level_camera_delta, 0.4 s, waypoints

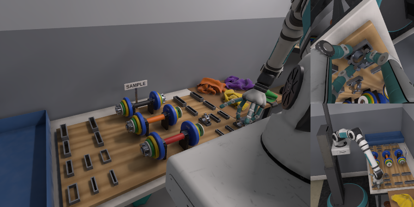R 427 492 715, -37 91 -20, -80 -42 -43, 158, tips 0 -43 146, 22 -5 150, 69 95 129, -69 94 129, -21 -5 149. Base. Camera 561, 1 50 87, 100 -1 0

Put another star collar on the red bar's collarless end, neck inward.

R500489500t500500500i488501495m500500500r500500500l513501495 B500500500
